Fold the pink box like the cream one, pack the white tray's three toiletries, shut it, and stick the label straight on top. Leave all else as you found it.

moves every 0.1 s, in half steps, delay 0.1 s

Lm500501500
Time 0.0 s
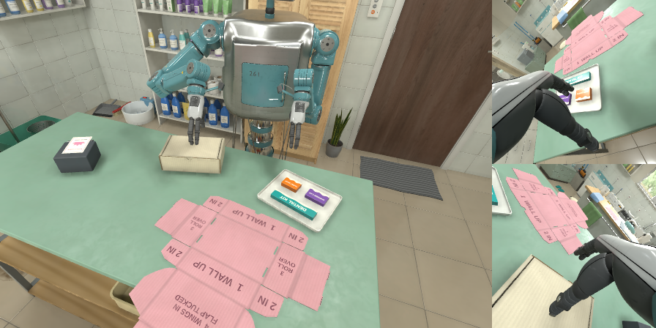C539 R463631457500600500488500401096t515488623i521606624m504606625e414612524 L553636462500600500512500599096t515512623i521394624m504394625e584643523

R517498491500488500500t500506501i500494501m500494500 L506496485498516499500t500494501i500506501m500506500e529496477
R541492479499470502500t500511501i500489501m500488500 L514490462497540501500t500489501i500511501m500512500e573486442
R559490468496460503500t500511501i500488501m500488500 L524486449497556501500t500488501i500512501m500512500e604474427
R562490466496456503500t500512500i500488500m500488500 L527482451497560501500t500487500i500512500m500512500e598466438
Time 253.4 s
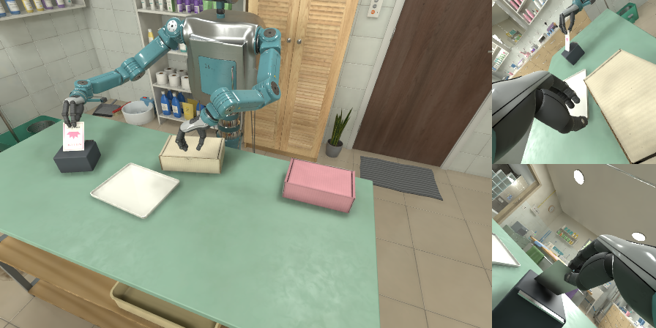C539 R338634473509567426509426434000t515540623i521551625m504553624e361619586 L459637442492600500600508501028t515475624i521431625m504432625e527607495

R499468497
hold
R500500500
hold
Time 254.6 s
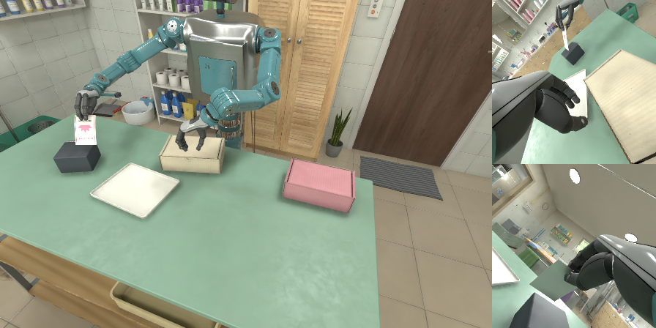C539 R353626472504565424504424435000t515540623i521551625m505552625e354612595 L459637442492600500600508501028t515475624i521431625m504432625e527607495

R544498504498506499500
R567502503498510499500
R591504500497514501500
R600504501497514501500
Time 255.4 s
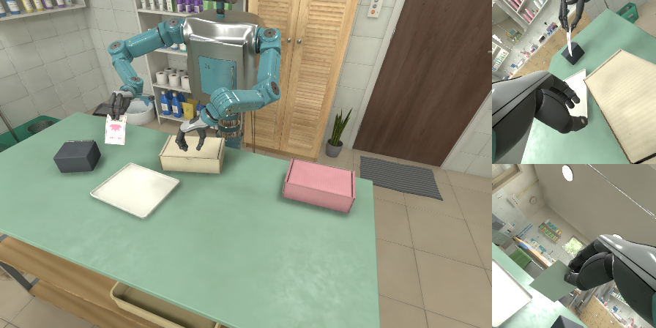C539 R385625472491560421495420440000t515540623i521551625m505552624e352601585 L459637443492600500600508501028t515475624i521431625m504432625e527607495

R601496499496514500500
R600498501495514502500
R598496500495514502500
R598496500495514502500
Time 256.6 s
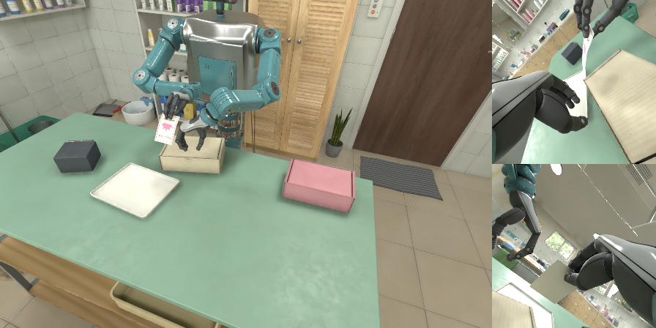C539 R434624473471553420482415450000t515540623i521551625m505552624e386622555 L459637442492600500600508501028t515475624i521431625m504432625e527607495

B500506500
B500513501
B499521501
B499528501
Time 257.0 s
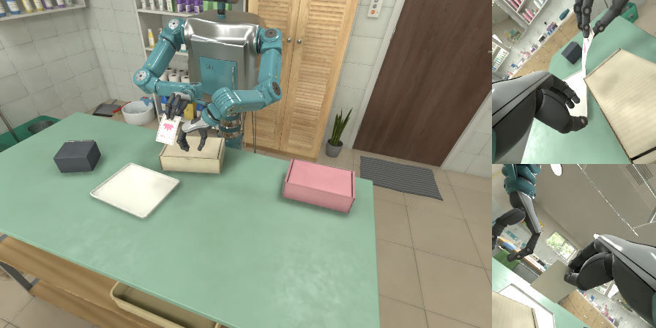C539 R436624472472553420482415450000t515540623i521551625m505552624e388622554 L461637442492600500600508501028t515475624i521431625m504432625e529607494

B499535501
B498542502
B498547502
B498552502
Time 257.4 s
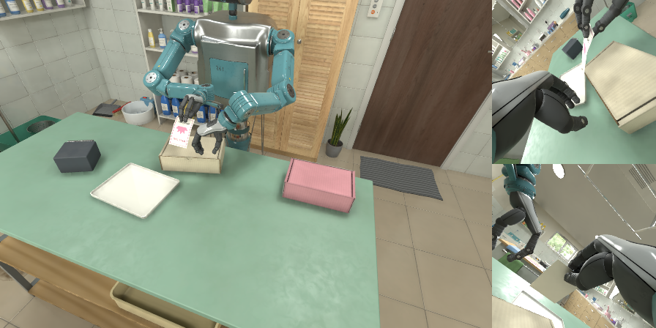C539 R452624467472553420483415450000t515540623i521551625m505552624e403622549 L476637437492600500600508501028t515475624i521431625m504432625e544607490

B498557503
B497561503
B497564503
Ri500496499m500496498 B498567503
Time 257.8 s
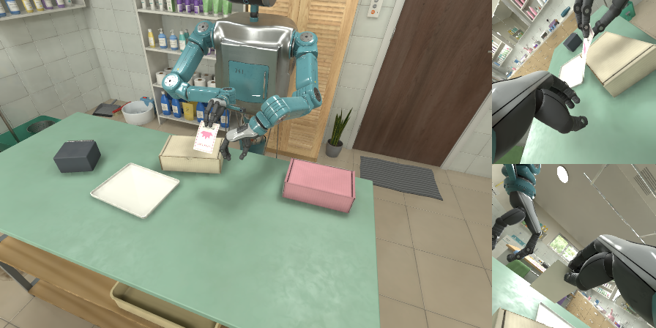C539 R473624460473553420483415450000t515540623i521551625m505552624e427622541 L498637430492600500600508502028t515475624i521431625m504432625e569607483

B498569503
B497569503
B497569503
B497568503
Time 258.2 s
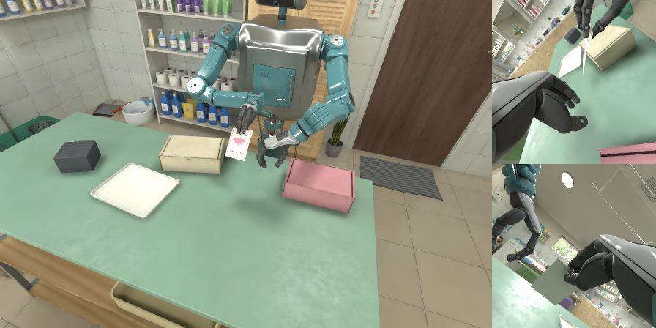C539 R508624450473553420484415449000t516540623i521552625m504551624e457622532 L533637420492600500600508503028t515475624i521431625m504432625e600607475

B498567503
B498564503
B498561502
B497557502
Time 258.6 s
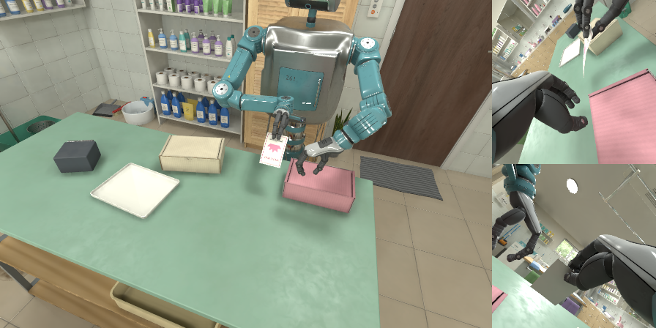C539 R538624441474553419484415449000t516540623i521552625m504551624e487622522 L563637412492600500600508504028t515475624i521431625m504432625e630607467

B498552502
B498547502
B498541502
B499535502
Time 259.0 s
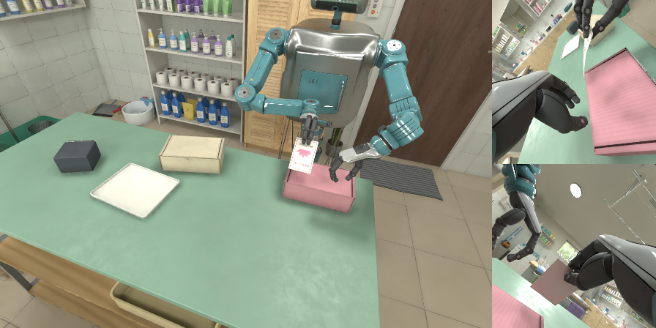C539 R562624434475553419484415449000t516540623i521552625m504551624e510622515 L587637405492600500600508505028t515475624i521431625m504432625e653607461

B499528501
B499520501
B500513501
hold
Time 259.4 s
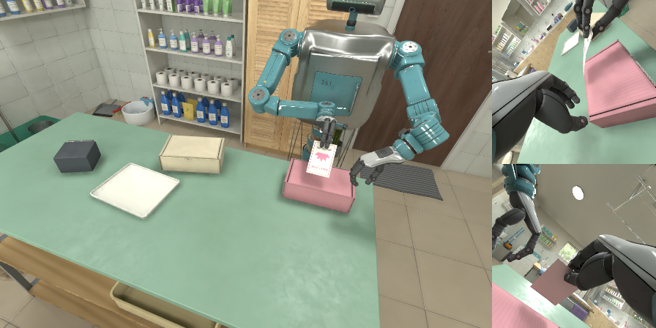C539 R575624431475553419485415449000t516540623i521552625m504551624e523622511 L601637402492600500600508505028t515475624i521431625m504432625e666607457

hold
hold
hold
hold
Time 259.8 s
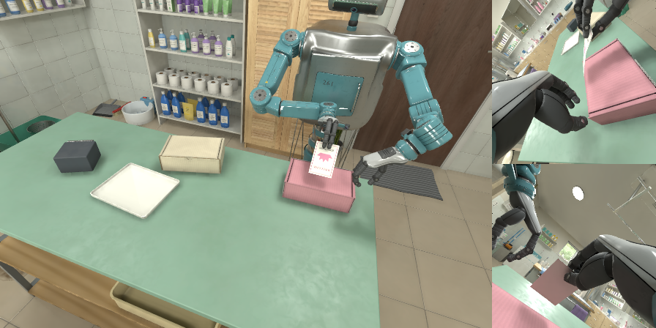C539 R576624430475553419485415449000t516540623i521552625m504551624e524622511 L602637401492600500600508505028t515475624i521431625m504432625e668607457

hold
hold
R500514496500498500500
R502528492500496500500
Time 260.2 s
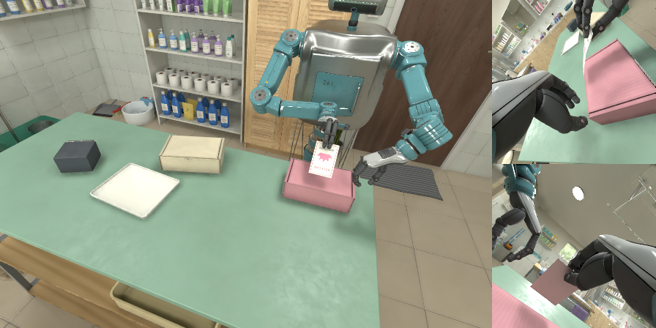C539 R576624430475553419485415449000t516540623i521552625m504551624e524622511 L602637401492600500600508505028t515475624i521431625m504432625e668607457

R500534491500494500500
R501532494
R500522496
R501508498500498500500
